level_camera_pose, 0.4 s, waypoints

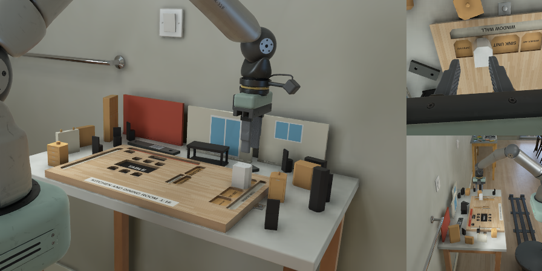R 120 245 871, 0 100 0, -51 0 -86, 40. Base. Camera 360, 1 25 97, 100 -5 0
R530561468500600500449500414040 B500500500

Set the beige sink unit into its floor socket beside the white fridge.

R554556476500600500441500419042
